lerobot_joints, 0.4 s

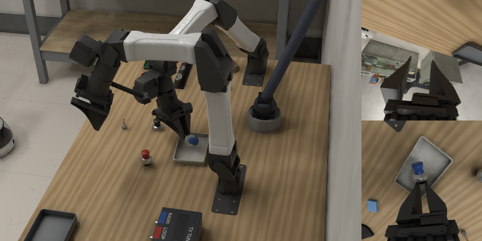R joints 59 43 70 65 69 100, 211 150 37, -29 20 -94, 64 76 -3, 13. L joints 5 4 91 58 97 14, 420 281 165, 45 9 -89, -18 98 1, 48. Camera -96 1469 1132, 19 -77 -61, -98 -21 -3
{"right_j1.pos": 59.2, "right_j2.pos": 43.2, "right_j3.pos": 70.2, "right_j4.pos": 64.9, "right_j5.pos": 69.4, "right_j6.pos": 100.0, "right_grip.pos": 17, "left_j1.pos": 4.9, "left_j2.pos": 4.4, "left_j3.pos": 91.4, "left_j4.pos": 57.9, "left_j5.pos": 97.5, "left_j6.pos": 13.6, "left_grip.pos": 65}

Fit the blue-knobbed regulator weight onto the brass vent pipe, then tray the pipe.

{"right_j1.pos": 60.8, "right_j2.pos": 44.7, "right_j3.pos": 70.6, "right_j4.pos": 62.2, "right_j5.pos": 69.4, "right_j6.pos": 101.6, "right_grip.pos": 4, "left_j1.pos": 4.9, "left_j2.pos": 4.4, "left_j3.pos": 91.4, "left_j4.pos": 57.9, "left_j5.pos": 97.5, "left_j6.pos": 13.6, "left_grip.pos": 65}
